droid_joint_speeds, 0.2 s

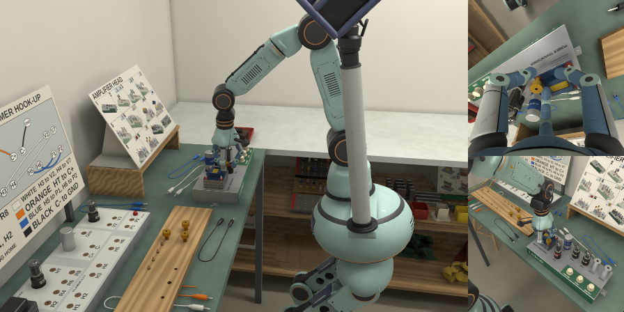R joints -10 3 121 -6 46 -22, 359 52 978, 1 -5 -100, 81 59 -2, 35, tips 0 -26 147, 21 12 146, -22 13 147. Torso joints 241. Base. Camera -87 1375 1668, 27 -86 -42, -96 -29 -1

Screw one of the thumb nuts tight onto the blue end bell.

[0.40, 0.12, -0.17, 0.39, 0.02, -0.65, 0.77, 0.000, -0.005, 0.004, 0.000, 0.000, 0.000, -0.001, 0.008, 0.001, 0.000, 0.000, 0.002, 0.00]
